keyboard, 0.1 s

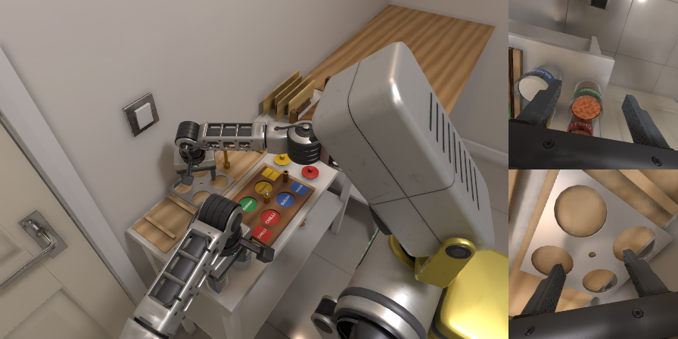R -180 734 665, -3 98 21, -99 0 -16, 72. L -66 662 326, 0 100 0, -59 0 -81, 76. Base. Camera 777, -1 72 69, 100 2 0

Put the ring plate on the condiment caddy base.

-
